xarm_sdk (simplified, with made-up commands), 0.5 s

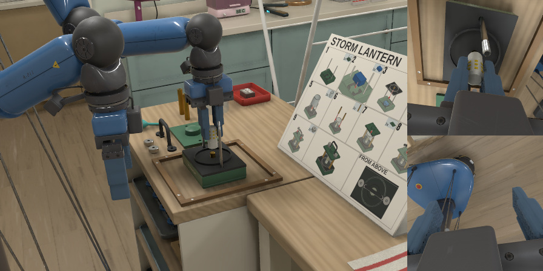R 312 -334 160, 1 0 -100, 0 -100 0, 94. L 490 -59 102, 0 0 -100, -97 -25 0, 20. Base. Camera 404 -1068 539, 6 91 -40, 99 -10 -8
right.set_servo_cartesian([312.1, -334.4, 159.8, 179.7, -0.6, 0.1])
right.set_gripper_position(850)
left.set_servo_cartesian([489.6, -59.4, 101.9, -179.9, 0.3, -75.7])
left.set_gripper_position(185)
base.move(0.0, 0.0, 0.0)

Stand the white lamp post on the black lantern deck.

right.set_servo_cartesian([311.9, -334.2, 159.9, 179.7, -0.6, 0.1])
left.set_servo_cartesian([488.9, -54.1, 91.7, -179.9, 0.3, -75.4])
left.set_gripper_position(88)
base.move(0.0, -0.1, 0.0)
